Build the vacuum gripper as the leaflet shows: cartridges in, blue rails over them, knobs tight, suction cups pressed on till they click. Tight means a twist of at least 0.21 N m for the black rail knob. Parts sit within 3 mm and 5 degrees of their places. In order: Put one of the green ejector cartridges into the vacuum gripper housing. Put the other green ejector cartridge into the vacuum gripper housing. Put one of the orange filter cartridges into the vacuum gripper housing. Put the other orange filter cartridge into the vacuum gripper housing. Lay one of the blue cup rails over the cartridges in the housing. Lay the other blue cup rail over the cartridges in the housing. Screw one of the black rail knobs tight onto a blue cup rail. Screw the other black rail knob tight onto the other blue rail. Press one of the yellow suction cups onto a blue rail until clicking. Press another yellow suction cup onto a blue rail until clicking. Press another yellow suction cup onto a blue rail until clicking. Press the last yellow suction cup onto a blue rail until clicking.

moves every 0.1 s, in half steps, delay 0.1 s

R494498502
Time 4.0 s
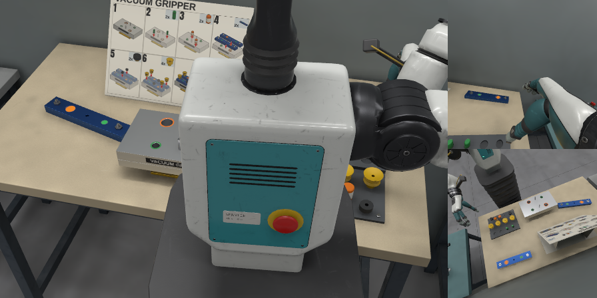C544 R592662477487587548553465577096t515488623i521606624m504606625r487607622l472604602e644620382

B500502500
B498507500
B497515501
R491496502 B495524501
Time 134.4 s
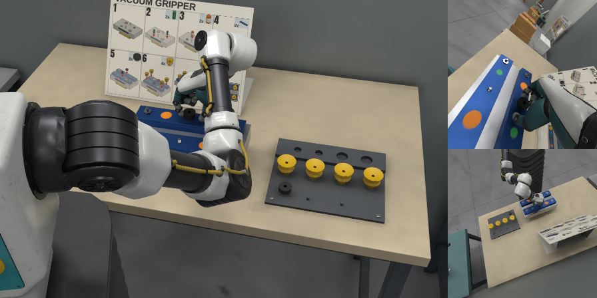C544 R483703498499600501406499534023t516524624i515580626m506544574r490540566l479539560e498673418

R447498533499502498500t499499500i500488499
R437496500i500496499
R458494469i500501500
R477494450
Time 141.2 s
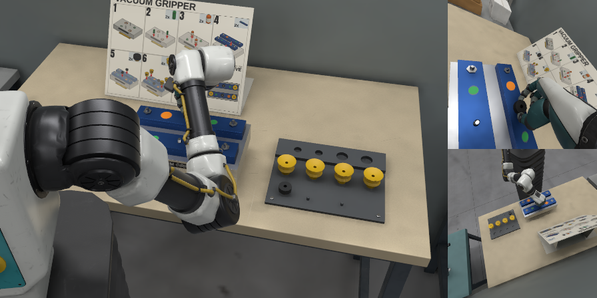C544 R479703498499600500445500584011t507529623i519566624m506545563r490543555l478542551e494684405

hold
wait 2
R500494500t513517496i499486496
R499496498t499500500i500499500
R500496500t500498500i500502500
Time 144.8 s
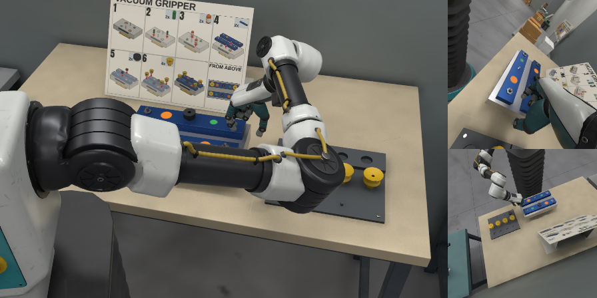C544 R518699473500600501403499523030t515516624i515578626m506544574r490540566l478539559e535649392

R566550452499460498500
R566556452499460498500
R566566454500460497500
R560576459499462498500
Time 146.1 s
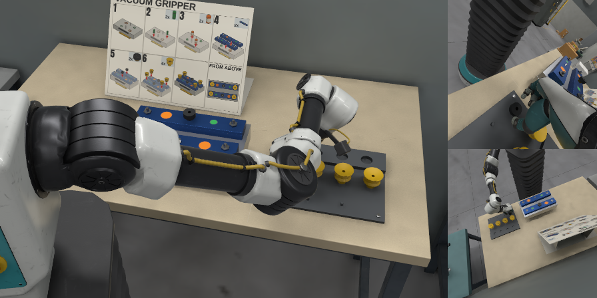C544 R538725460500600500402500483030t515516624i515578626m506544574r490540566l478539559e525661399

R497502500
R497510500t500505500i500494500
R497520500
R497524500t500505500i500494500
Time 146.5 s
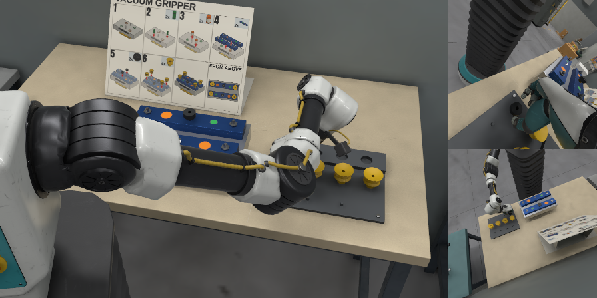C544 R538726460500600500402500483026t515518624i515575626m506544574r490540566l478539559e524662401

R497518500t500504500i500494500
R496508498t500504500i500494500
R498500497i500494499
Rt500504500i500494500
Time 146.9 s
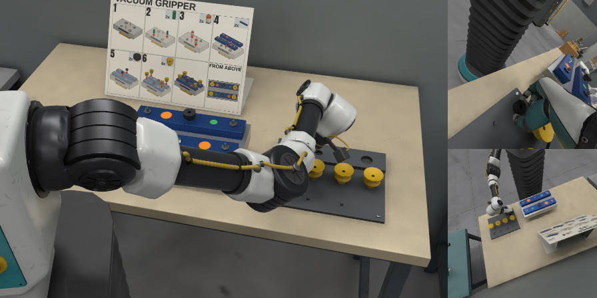C544 R538730460500600500402500483017t515523624i515567626m507544574r490540566l478539559e522663402

Rt500501500i500499500
Rt500504499i500496499m500500499
Rt500508498i501491497m500500497r500500497l501501498
Rt501511497i502488496
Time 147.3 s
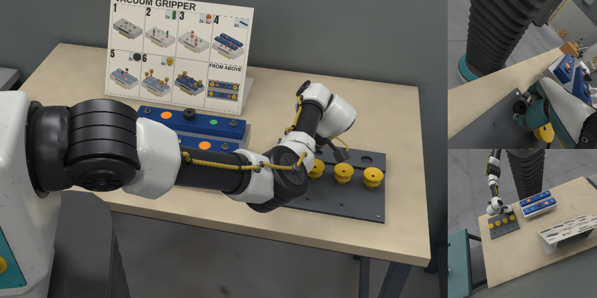C544 R538730460500600500402500483015t515524624i515566626m507544574r490540566l478539559e522663402

R496496498m500500497r500500497l501501497
Rt501512497m500500497r500500497
Ri501490498m500500497l500500498
Rt500512498m500500497r500500497l500500498
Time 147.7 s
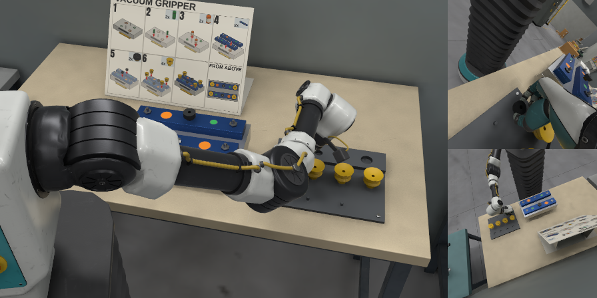C544 R538730460500600500402500483014t515525624i516564625m507544570r490541562l479540556e522663402

hold
R498488497t500511498i501488497m500500497r500501497l500501498
R498474497
R494450499m500500497r500501497l500501498
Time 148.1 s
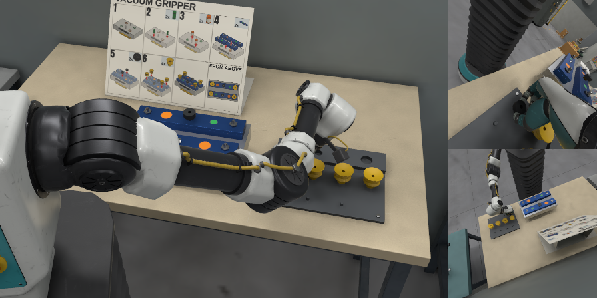C544 R538729460500600500402500483014t515525624i515565626m507544566r490541559l478540553e523662401

R488426501500502500500
R475406504500504500500
R456400509500508500500m500501498r500501499l500501499
R435406514500510500500
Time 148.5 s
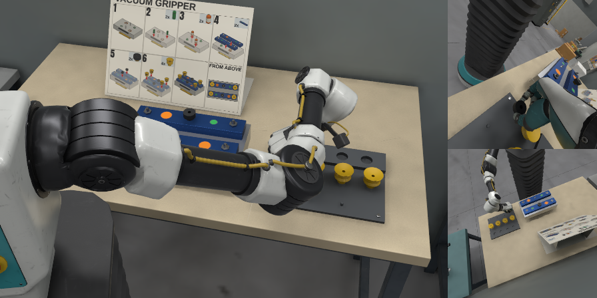C544 R535715461500600500401500484014t515525624i515565626m507544564r490542557l478541552e531655395

R418416518500512500500
R406432522501514502500
R398444525501516502500
R394456529501518502500
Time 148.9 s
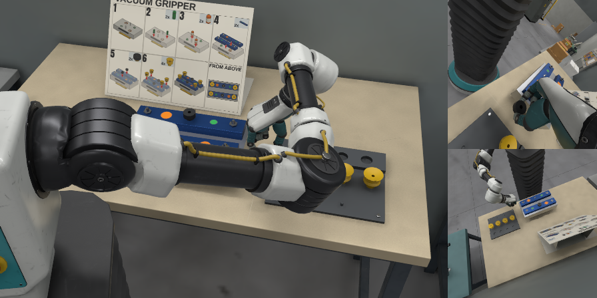C544 R520700465501600500400501492015t515525624i515565626m507545562r490542556l478542551e535649392

R391464528500518503500
R388472528501518502500
R388482528500518500500
R386492529500518500500
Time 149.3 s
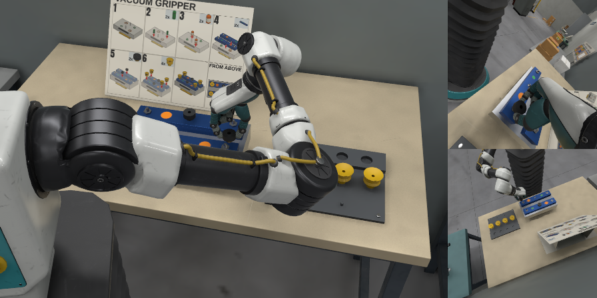C544 R499694470501600500400501504015t515525624i515565626m507545562r490542556l478542551e528659395

R386500529501516502500
R398508525501514502500
R423518518500512500500
R452520509500508500500
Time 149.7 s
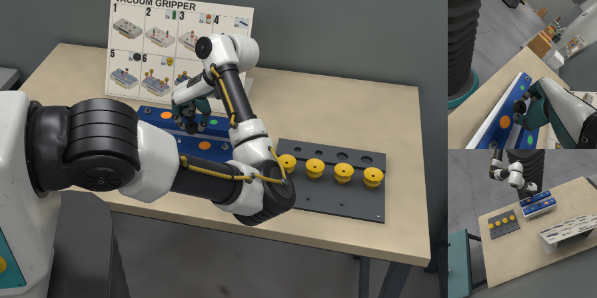C544 R478695476500600500401500515015t515525624i515565626m507545562r490542556l478542551e511674402

R477516503
R494508499
hold
R499498498
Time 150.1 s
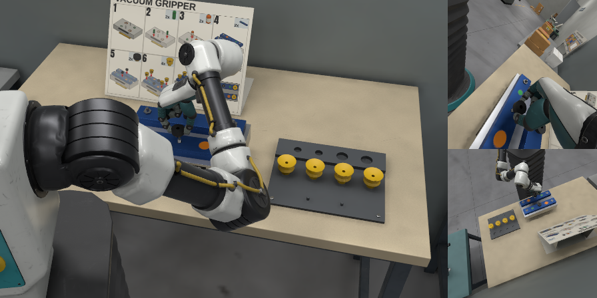C544 R474699477500600500402500517015t515525624i515565626m507545562r490542556l478542551e507677402

hold
hold
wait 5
R499500498
R499504498499500498500
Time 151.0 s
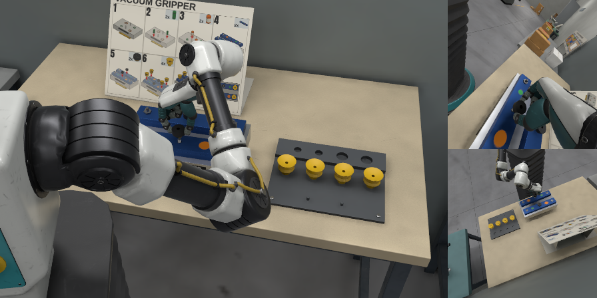C544 R474699477500600500402500517015t515525624i515565626m507545562r490542556l478542551e507677402

R499508498497500500500
R496508498
R497510500
R499510498
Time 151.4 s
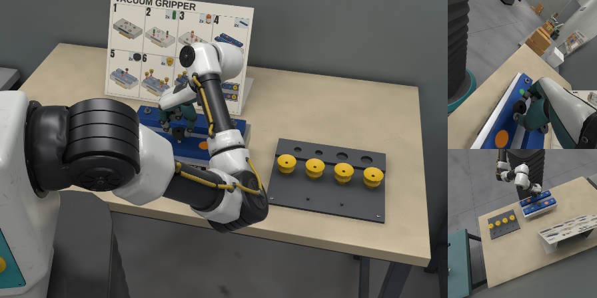C544 R474701477500600499401500517015t515525624i515565626m507545562r490542556l478542551e506678402

R499510498
R499508498
hold
R499496498
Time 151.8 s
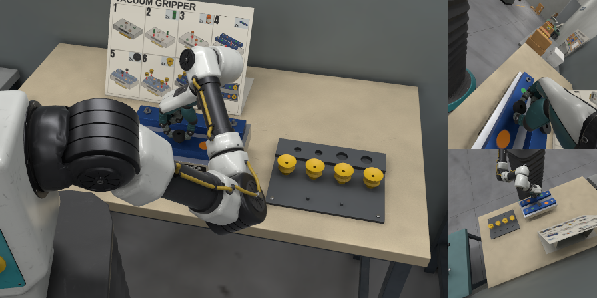C544 R474702477500600499402500517015t515525624i515565626m507545562r490542556l478542551e506679402

hold
R497498500
hold
hold
hold
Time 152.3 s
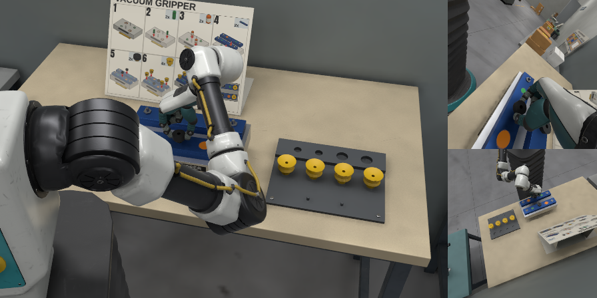C544 R474702477500600499402500517015t515525624i515565626m507545562r490542556l478542551e506679402

Rt501508498i502491497
R501496494t500503499i500496499
R515496476502500499500t500499500i500501500
R530494460t500497500i500503500
R529496478502500499500t500495500i500502499
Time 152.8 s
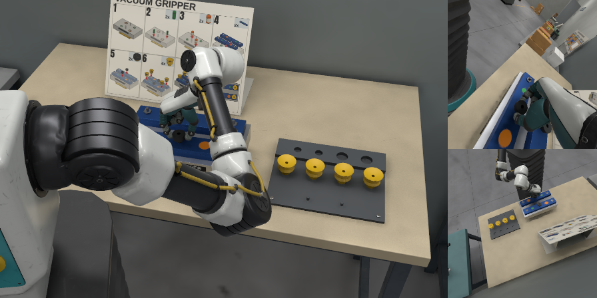C544 R476702474500600500401500517020t515524624i514574626m507545562r490542556l478542551e512676398

R518496514t500498500i501497499
R511498544i501493499
R507498555i499490499
R475498547i499485498
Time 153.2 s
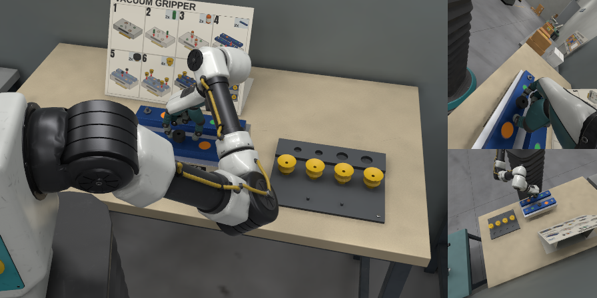C544 R479702478500600500401500517025t515522624i515579626m507545562r490542556l478542551e509676402

R440498526i500485498
R438496492i501497499m500499502r500499501l500499501
R465494464i500504500m500499506r500497503l500500503
R486496445i500506501m500498507r500499506l501498505
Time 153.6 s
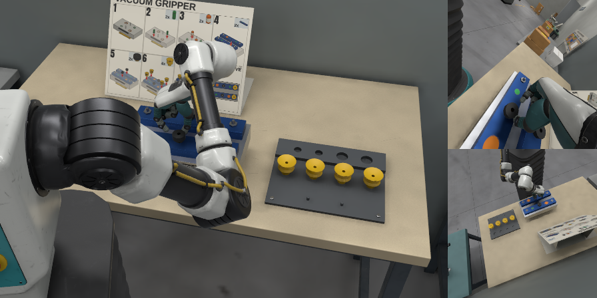C544 R470702480500600500402500517022t508519624i515568625m507544565r490541557l478541552e500681405

R493496442t508504501m500500505r500500505
R523496452t514509501
R554496471t513514500l500500501
R555498506t505508499m500500501r500500501l500500501
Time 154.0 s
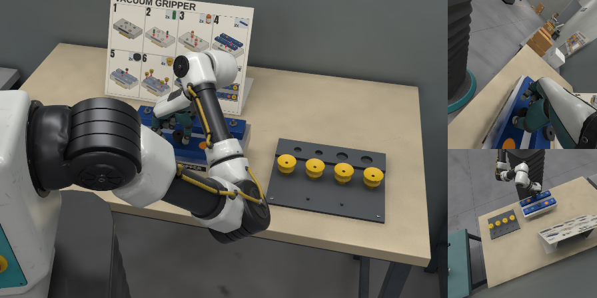C544 R475702471501600500401501517020t517522625i515572625m507544570r490541562l479540556e512677396

R528500534t499501500m499500503r500500502l500500502
R511498550t497498500
R508498557i499494499r500500502
R477500545i499489499l500499501
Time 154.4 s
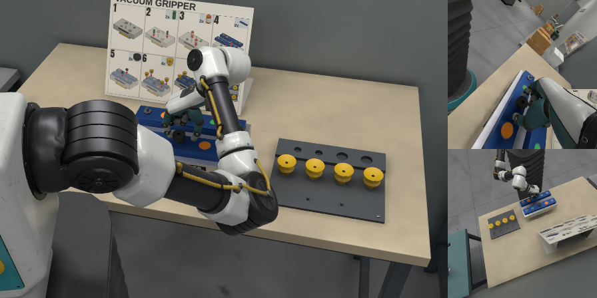C544 R479702478500600500401500517023t516523624i515579626m506544573r490541564l478540558e509676402

R440500526t499499500i499488499
R437496490i499496499
R465494464i500501500m500500501
R486496445
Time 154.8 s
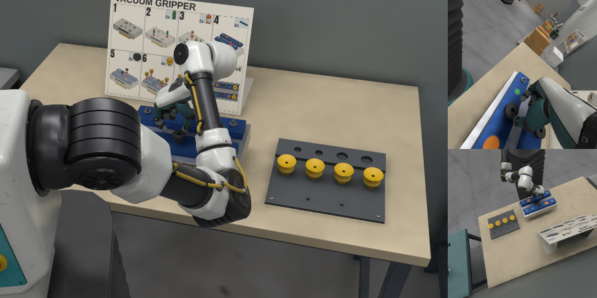C544 R471702479501600500402501517025t506517624i515570625m506543573r490541565l478539559e500681405

R492496443t508504500
R523496452t513509500
R554496471t513515500
R555498506t505508499r500500501
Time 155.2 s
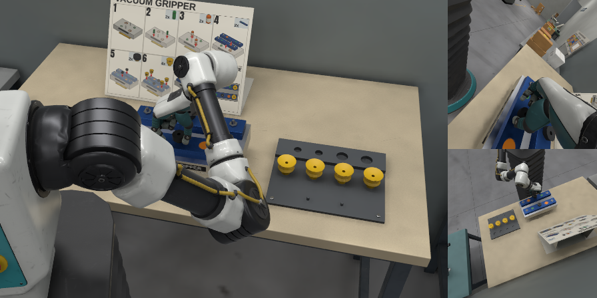C544 R475702471501600500401501517020t517522624i515571625m506544573r490541565l478539559e512677396

R528500534t499501500m500500501l501500501
R511498550t497498500
R508498557
R475500547t498498500i498489499
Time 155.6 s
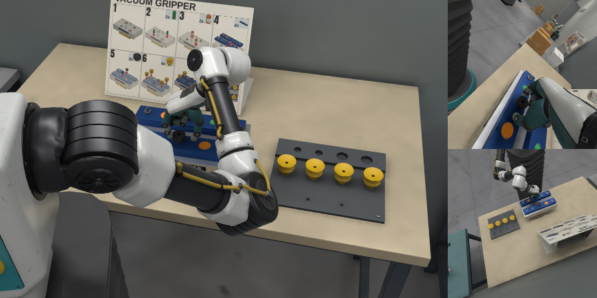C544 R479702478500600500401500517023t516523624i515579626m506543574r490541566l479539560e509676402

R440500526i500489499
R437496490i500496499
R466494463i501500500
R486496445i500502500
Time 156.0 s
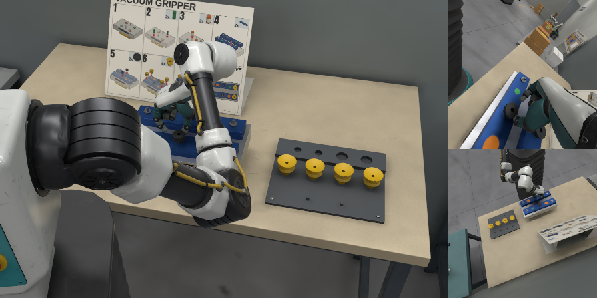C544 R471702480500600500402500517022t508519624i515570625m506543574r490541566l479539560e500681404

R492498443t508504501
R522496453t514509501
R554496471t513514500
R555496506t505508499
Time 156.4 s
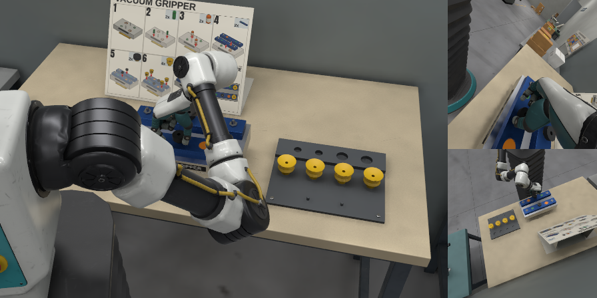C544 R475702471501600500401501517020t517522625i515571625m506544574r490541566l479539560e511677396

R530500532t499501499
R511498550t497498500
R508498557t497497500
R475500547i498489499
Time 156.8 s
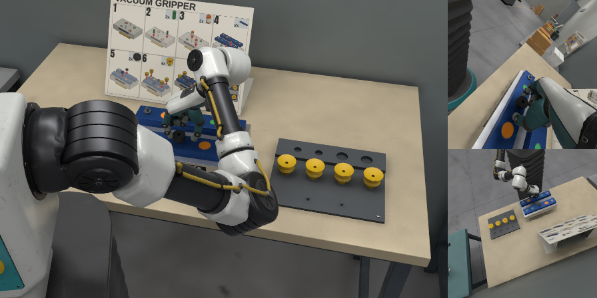C544 R479702478500600500401500517023t516523624i515579626m506544574r490541566l479539560e509676402

R440500526i500488499
R437498490i500495500
R465494461i500500501
R486496445i500502500
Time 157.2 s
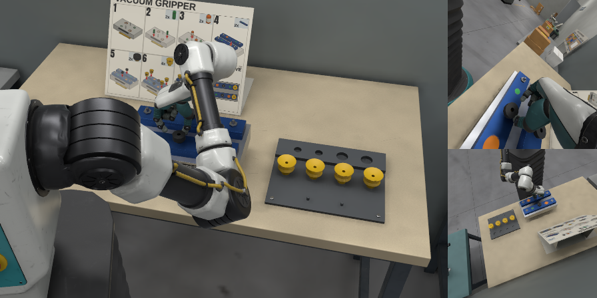C544 R471703479501600500402501517025t506517624i515570626m506543574r490541566l479539560e500681404

R492496443t508504501
R522496453t512510501
R554496471t511514500
R556498505t504508499
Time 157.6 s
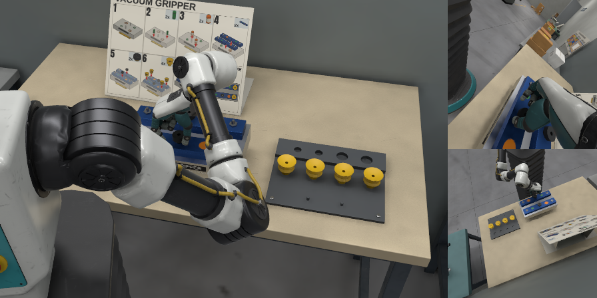C544 R475702471501600500401501517020t517523625i515571625m506544574r490541566l479539560e511677396

R530500535t499501499
R509498551t498498500
R507498558t497497500
R477500545i499489499
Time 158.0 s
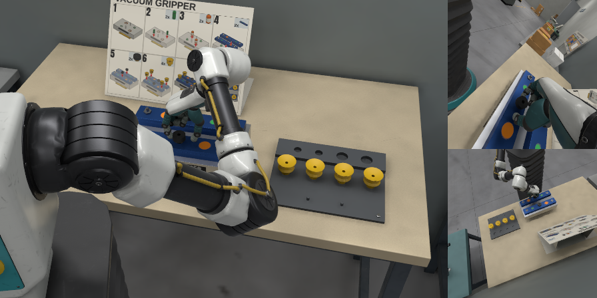C544 R479702478500600500401500517023t516523624i515579626m506544574r490541566l479539560e509676402

R441500525t499499500i500489499
R438498492i500496500
R464494462i500501500
R484494447
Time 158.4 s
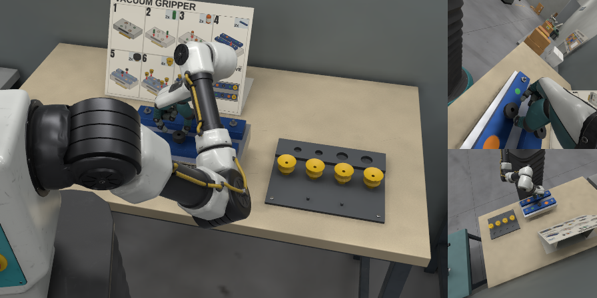C544 R471703480500600500402500517023t508519624i515570625m506543574r490541566l479539560e500681404

R492496443t508504500
R522496453t513510500
R554496469t513515500
R556498505t505508499
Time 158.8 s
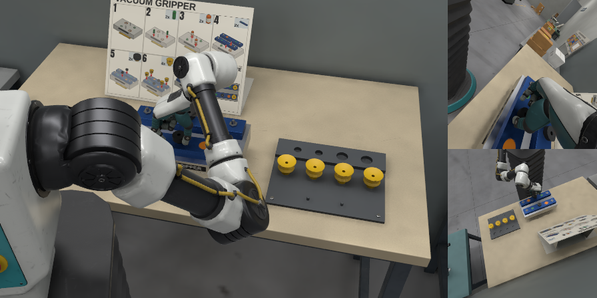C544 R475702471501600500401501517020t517523624i515571625m506544574r490541566l479539560e511677396

R531500534t499501500
R509498551t497498500
R507498558
R475500547t498498500i498489499
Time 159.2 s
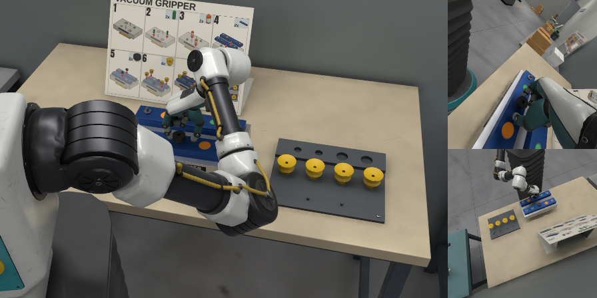C544 R479702478500600500401500517023t516523624i515579626m506544574r490541566l479539560e509676402

R441500525i499489499
R439498489i500496500
R466494463i500500501
R484494447i500501500
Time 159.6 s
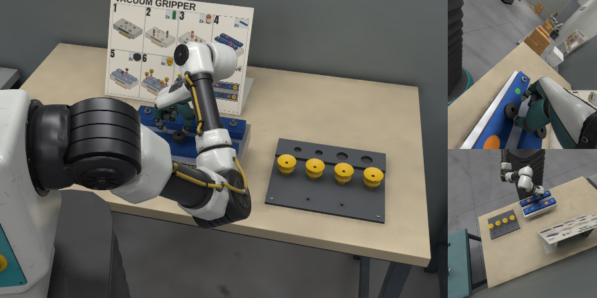C544 R471703480500600500402500517023t508519624i515570626m506543574r490541566l479539560e500681404

R492496443t508504501i500501500
R522496453t513509501
R554496471t512514500
R555498506t504507499
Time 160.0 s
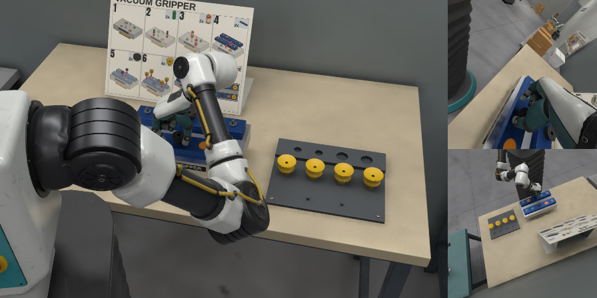C544 R475703471501600500401501517020t517522625i515571626m506543574r490541566l479539560e511677396

R528500534t499501500
R509498551t497498500
R513498556
R515500539i499489499
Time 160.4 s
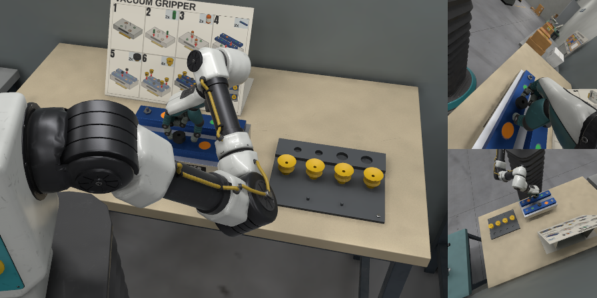C544 R479703478500600500401500517023t516523624i515579626m506544574r490541566l479539560e509676402

Ri500489499
hold
R496494495i500499500
Ri500501500
